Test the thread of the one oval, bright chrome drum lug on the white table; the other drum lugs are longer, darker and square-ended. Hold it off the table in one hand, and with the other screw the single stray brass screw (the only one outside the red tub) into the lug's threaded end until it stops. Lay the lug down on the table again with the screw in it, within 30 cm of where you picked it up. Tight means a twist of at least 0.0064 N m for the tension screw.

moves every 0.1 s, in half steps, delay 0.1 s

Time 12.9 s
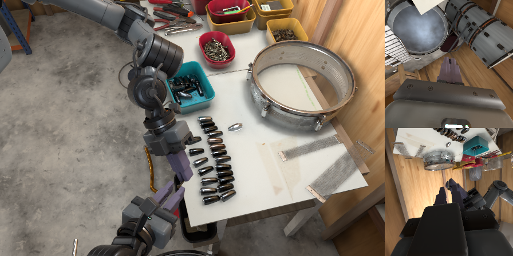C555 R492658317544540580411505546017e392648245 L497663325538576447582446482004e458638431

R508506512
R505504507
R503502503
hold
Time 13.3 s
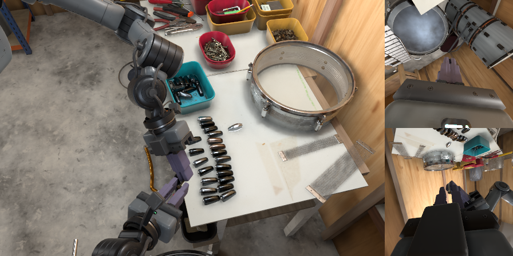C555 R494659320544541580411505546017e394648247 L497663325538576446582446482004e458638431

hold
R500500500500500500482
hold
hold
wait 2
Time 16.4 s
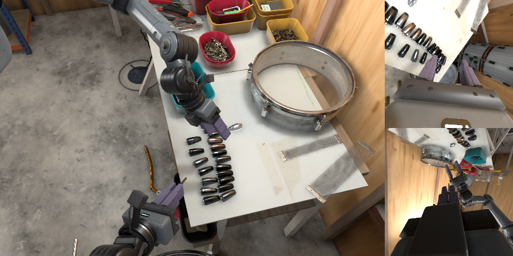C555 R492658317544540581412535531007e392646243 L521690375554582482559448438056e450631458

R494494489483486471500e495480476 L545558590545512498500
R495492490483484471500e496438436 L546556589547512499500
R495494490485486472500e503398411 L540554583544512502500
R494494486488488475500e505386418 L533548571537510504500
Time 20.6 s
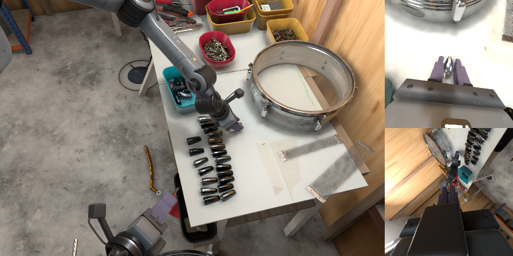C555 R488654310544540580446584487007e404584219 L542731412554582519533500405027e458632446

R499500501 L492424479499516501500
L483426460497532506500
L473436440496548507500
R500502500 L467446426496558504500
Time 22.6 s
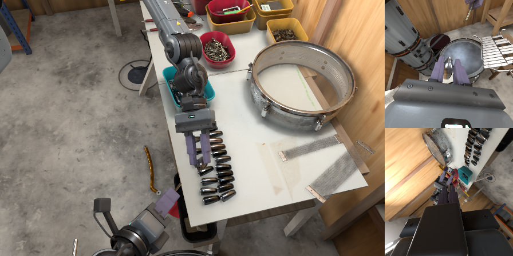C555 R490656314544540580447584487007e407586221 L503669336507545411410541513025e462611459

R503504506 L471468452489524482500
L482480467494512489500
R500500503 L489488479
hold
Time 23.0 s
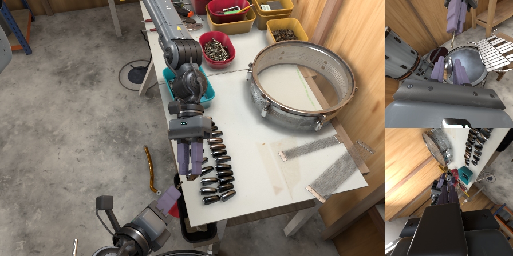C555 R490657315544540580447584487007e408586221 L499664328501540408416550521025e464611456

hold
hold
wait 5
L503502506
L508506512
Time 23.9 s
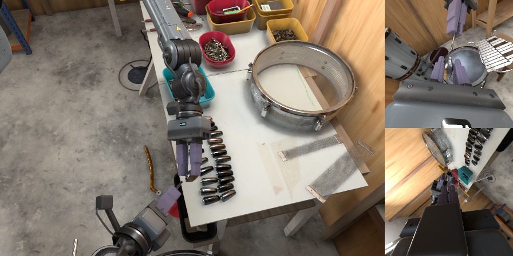C555 R490657315544540580447584487007e408586221 L498664328501540409416550521025e464611456

L515516528502494504500
L526526543503484508500
L535536557506470514500
L541544565508458521500
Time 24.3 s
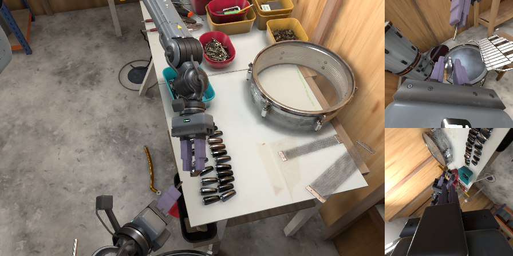C555 R490657315544540580447584487007e408586221 L502667334505542409413547517025e462611459

L543548569508450527500
L543550572507444528500
L543550572505442527500
L543550572505442527500e484502518
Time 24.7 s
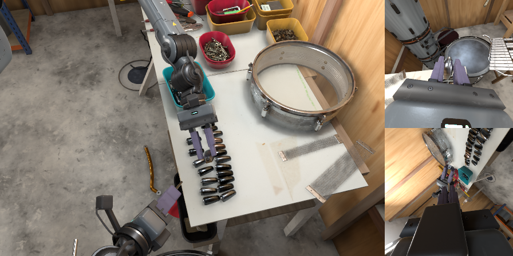C555 R490657315544540580447584487007e408586221 L511678349529550418406529485025e455614466

L544548573504442525500
L543546575502442524500
L539550576502440524500
L540550575501440523500
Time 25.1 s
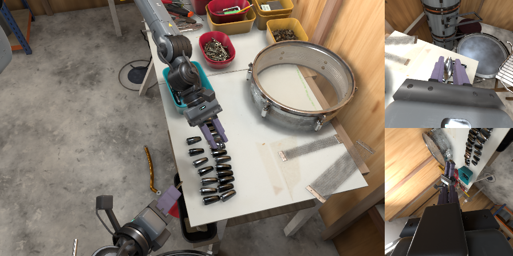C555 R490657315544540580447584487007e408586221 L522691368552562441421510440025e451616469

L539548573501440523500
L539548576499438521500
L536548576499436518500
L534548575501436517500
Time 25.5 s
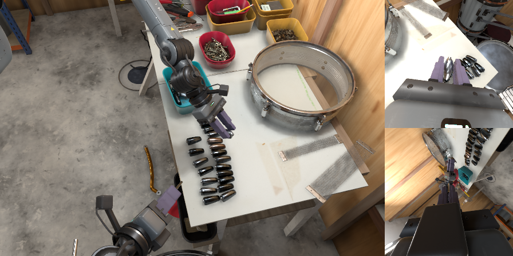C555 R490657315544540580447584487007e408586221 L531701385563571469456499410025e451620467

L533548576502436515500
L533548576502436515500
L531550572502438513500
L528550564502444510500
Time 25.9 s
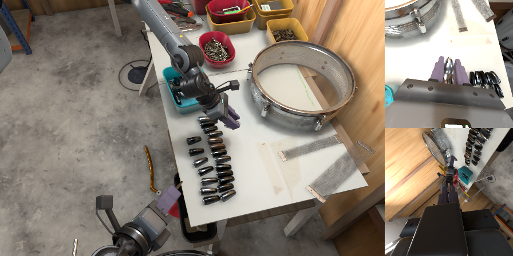C555 R490657315544540580447584487007e408586221 L537711400562578497499497400025e453625461

L518558549503458508500
L511562532503474506500
L506558514501488501500
L502550504
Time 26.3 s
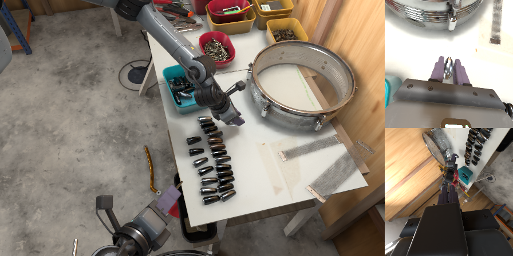C555 R490657315544540580447584487007e408586221 L542724411554582518531500405025e455632451

L500536500
L500522500
R501500501 L500512497
L499508499
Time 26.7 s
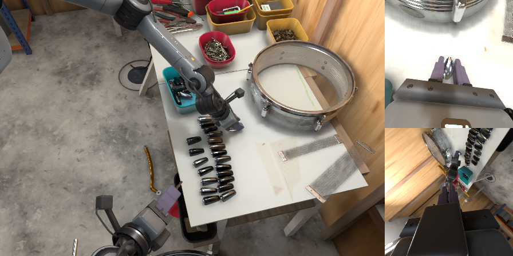C555 R490657315544540580447584487007e408586221 L542733412554582519533500406025e455635446

hold
hold
L499506499500500500511
hold
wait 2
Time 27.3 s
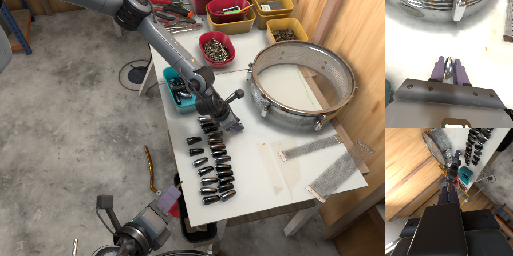C555 R490657315544540580447584487007e408586221 L542733412555582519533500406025e455635446

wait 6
L501500501500500500464
hold
hold
hold
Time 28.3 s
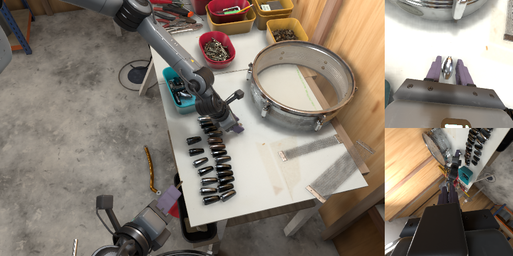C555 R490657315544540580447584487007e408586221 L542733412554582519533500405036e455635445

hold
hold
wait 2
L500496500
L499488499
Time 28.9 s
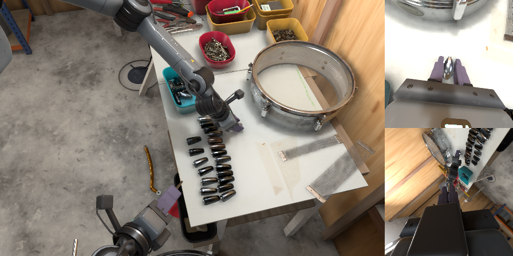C555 R490657315544540580447584487007e408586221 L542733412554582519533500406027e455636445

L501466499
L498448496500504500500
L494434483499514501500
L486428468497526503500
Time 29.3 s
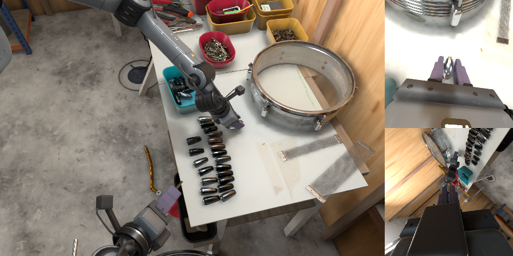C555 R490657315544540580447584487007e408586221 L542726411555582518532500405027e455633449

L478436450497540503500
L472446433496554502500
L466452425496562499500
L463452422497564497500
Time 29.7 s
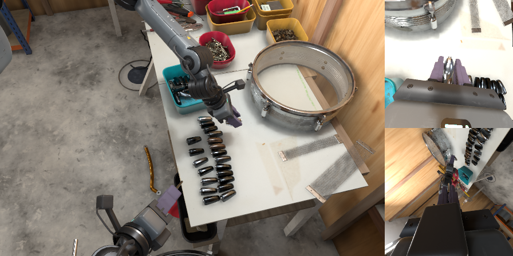C555 R490657315544540580447584487007e408586221 L537712401556583500502498400027e454626459

L464452421495566493500
L464452421495566490500
L463452422495566487500
L461452421494564483500
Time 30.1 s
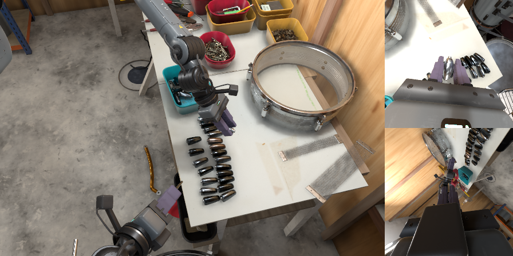C555 R490657315544540580447584487007e408586221 L529701383553579470454497411027e453619465

L461450421492564482500
L461450424492564479500
L463448425490562475500
L460450425490560472500
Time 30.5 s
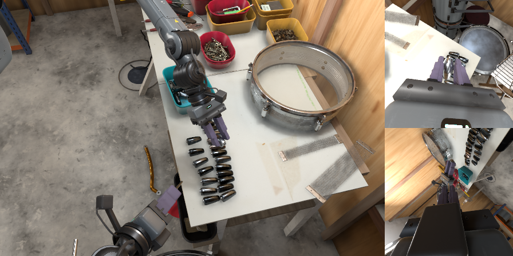C555 R490657315544540580447584487007e408586221 L520690366542571443417504444027e453616467

L459452427489558471500
L460448428487558469500
L460450431486556468500e520490481
L460452431486552468500
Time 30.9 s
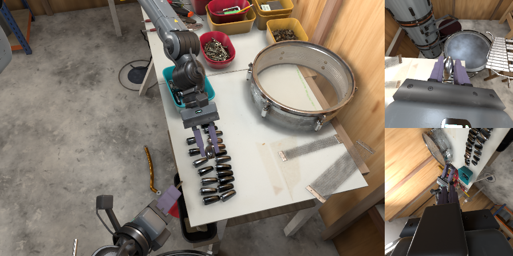C555 R490657315544540580447584487007e408586221 L511679349525557422403522485027e456615465

L462454435485546470500
L463458439485540472500
L469464448488528478500
L475472456492518488500
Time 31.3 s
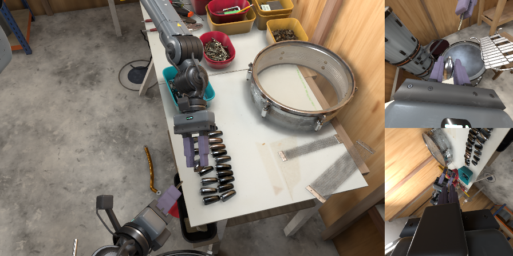C555 R490657315544540580447584487007e408586221 L502669335506544410412544516027e460614459

L482484470
L491492483499502499500
L495496493
hold
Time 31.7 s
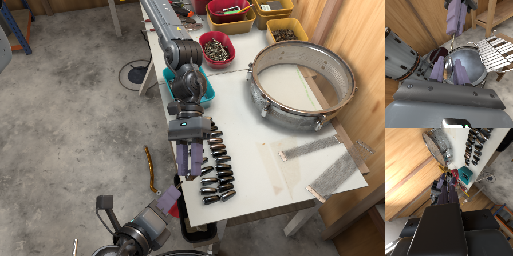C555 R490657315544540580447584487007e408586221 L498664328501540408416550521027e462614456

hold
hold
R501502501
R504504504
R507504510
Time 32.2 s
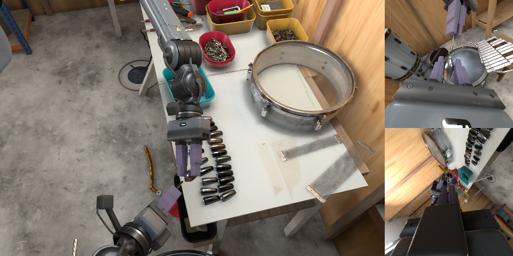C555 R491657315544540580447584487007e408586222 L498664327501540408416550521027e462615456

R509506511
R507506510
R505504510
R503502506
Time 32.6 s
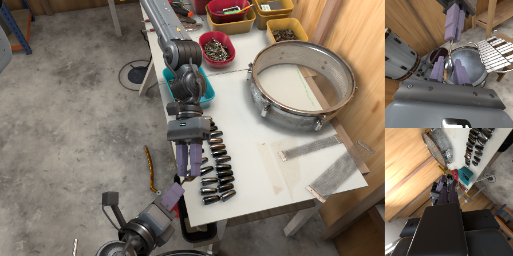C555 R492658317544540580446584487007e410587223 L498664327501540408416550521027e462615456

R502502504
hold
hold
R501500501520518537500 L500498497
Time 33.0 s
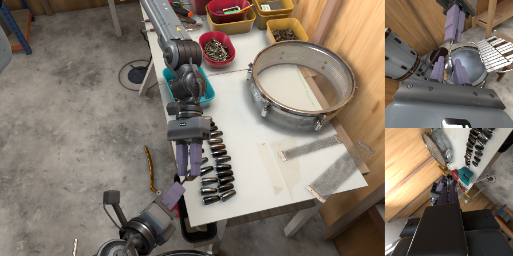C555 R493659318544540580446584487007e411587223 L498664328501540408416550521026e462614456

R500500503540536575500e493516496
R499502501549544586500
R499502501549544588500
R499502501549544588500e488520495
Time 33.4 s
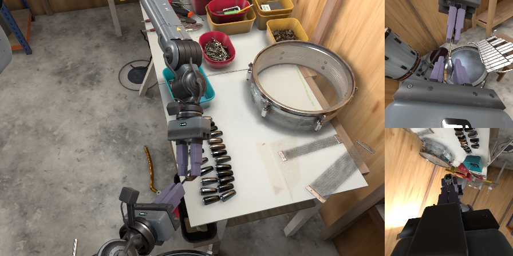C555 R492659318544540580413543526007e409591222 L498664328501540409416550521026e462614456

R500500503548544587500
R499500501548544587500
R497500503548542587500
R499502504548542587500e493516499
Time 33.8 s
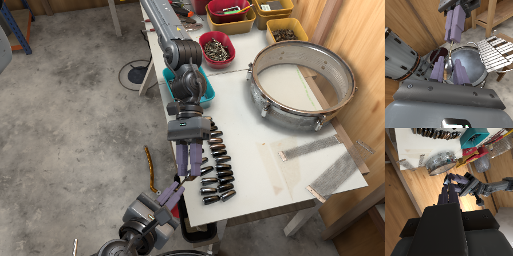C555 R492659318544540580424468557007e407595221 L498664327501540408416550521026e462615456

R499500504548544587500
R500500503548544587500
R499500501548542587500
R500500503548542587500e494516500
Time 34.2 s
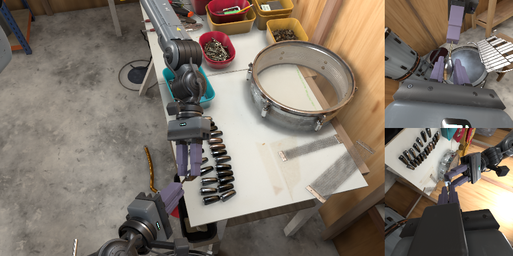C555 R492658318544540580485415551007e404600221 L498664328501540408416550521026e462614456

R500500503548544587500
R500500503548544587500
R500500503548542587500
R500500503549542588500e496514502
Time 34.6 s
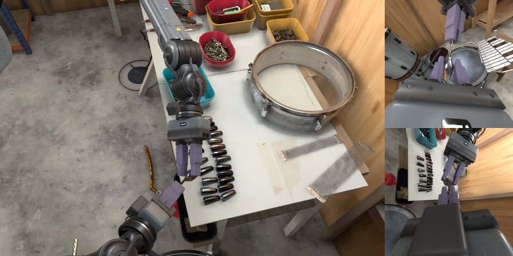C555 R492658318544540580556418511007e402604221 L498664327501540408416550521026e462614456

R500500503548544587500
R501500501548544587500
R501500501548542587500
R501500501548542587500e496518504
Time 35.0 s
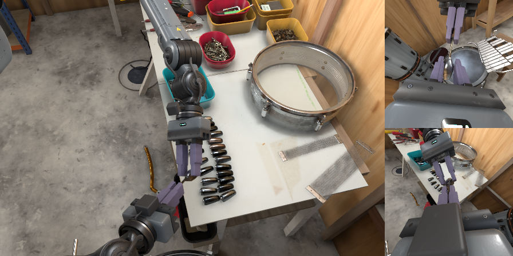C555 R492658318544540580590475463007e401608221 L498664327501540408416550521026e462615456

R501500501548544587500
R501502501548544587500
R501502501548542587500e494516503
R501502501548542587500
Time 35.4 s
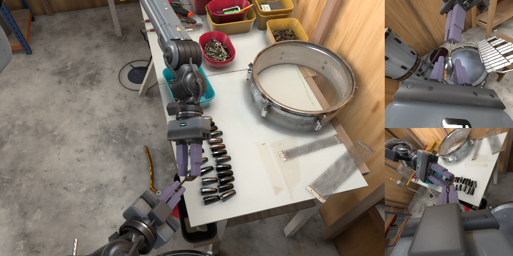C555 R493658318544540580564549440007e399612222 L498664327501540408416550521026e462614456

R500500500548544587500
R500502500548544587500e493516505
R500502500548544587500
R500502500548544587500
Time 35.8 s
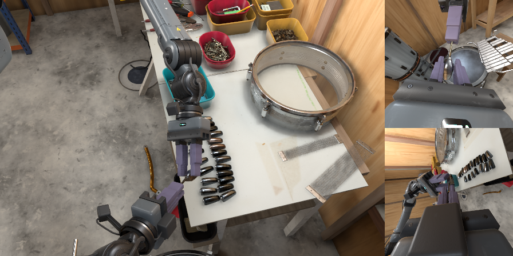C555 R493658318544540580496590457007e398616223 L498664327501540408416550521026e462614456

R500502500545540582500
R500502500528524550500
R499500499509508517500
R497498497
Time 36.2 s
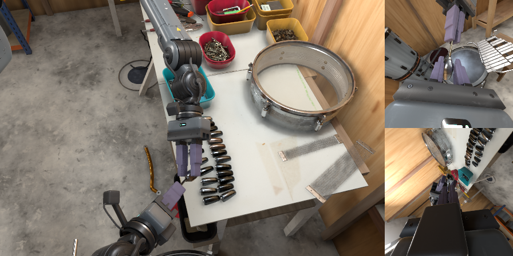C555 R493658318544540580447584487007e397620225 L498664327501540408416550521026e462614456

R498498496
hold
hold
hold
R500500500500500500508e503492497
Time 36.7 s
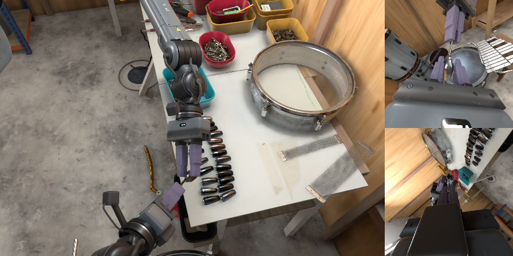C555 R492658317544540580447584487007e396620224 L498664327501540408416550521026e463614455

R501500501500500500510
hold
hold
hold
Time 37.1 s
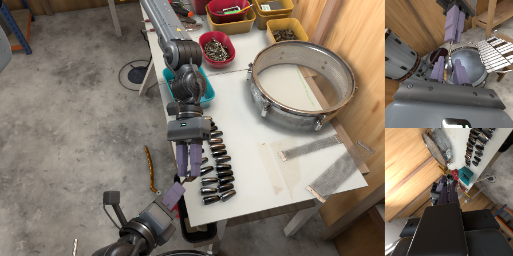C555 R493658318544540580446584488007e397619224 L498664327501540408416550521026e462614455

R500500500
hold
R500500500495496493500
R500500500480480463500
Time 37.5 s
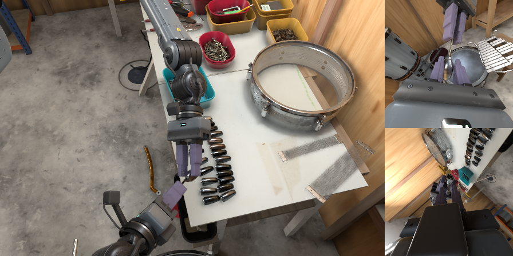C555 R493658318544540580448585486017e397619224 L498664327501540408416550521026e462614456

R500500500462466429500
R500500500455458416500
R499500501452456413500e507478493
R500498500452456413500
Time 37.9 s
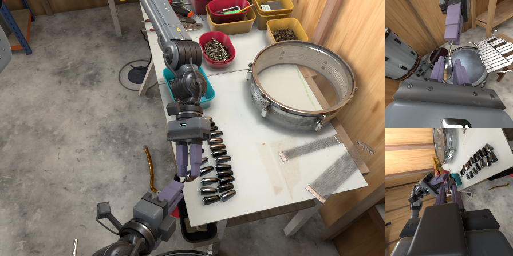C555 R492658318544540581503589454017e397617223 L498664327501540408416550521026e462614456

R499500499452456413500
R500500500452458413500
R500500500452458413500e507480495
R500500500452456413500
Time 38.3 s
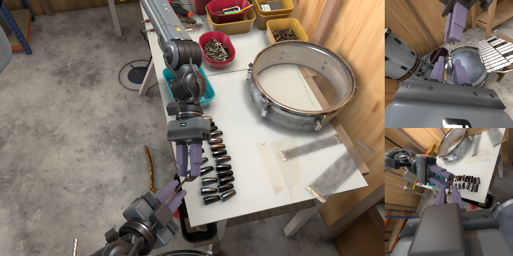C555 R492658318544540580568543441017e399613222 L498664327501540408416550521026e462615456

R500500500452456413500
R500500500452456413500
R500500500452456413500e508478497
R501500499452458413500
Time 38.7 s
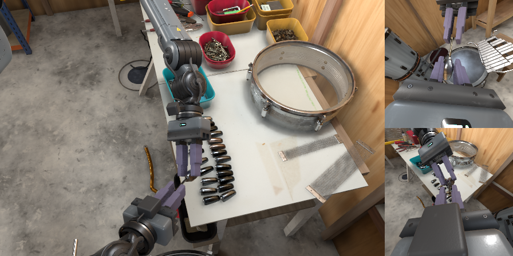C555 R492658318543540581589469467017e400609221 L498664327501540408416550521026e462615456

R500500500452456413500
R499500501452456413500
R500500500452456413500e511478500
R500500500452456413500
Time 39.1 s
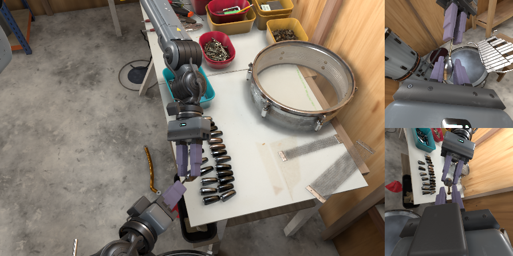C555 R492658318544540580551415515017e402605221 L498664327501540408416550521026e462615456

R500498500452456413500
R499500501452458413500
R500500500454456411500e510478501
R500500500452456413500
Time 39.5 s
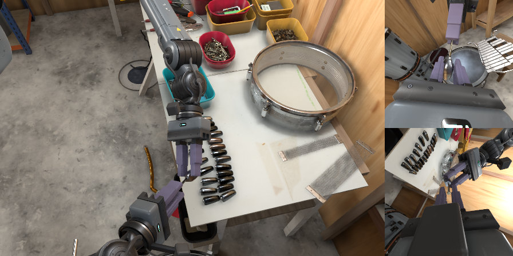C555 R492658318544540580479418553017e404600221 L498664327501540408416550521026e462615456

R501500499452456413500
R500500500452456413500
R500500500452456413500
R500500500452456413500e513474504
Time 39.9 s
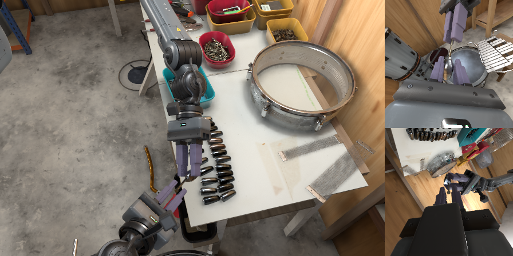C555 R492658318544540580417485553017e406595221 L498664327501540408416550521026e462615456

R500500500454456414500
R500498500452456413500
R500500500452458413500
R499500501452456413500
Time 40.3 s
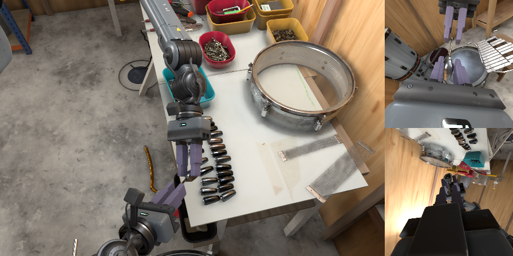C555 R492658318544540580415549522017e409591222 L498664327501540408416550521026e462615456

R499500501457458420500e513478507
R500500500474474449500
hold
hold
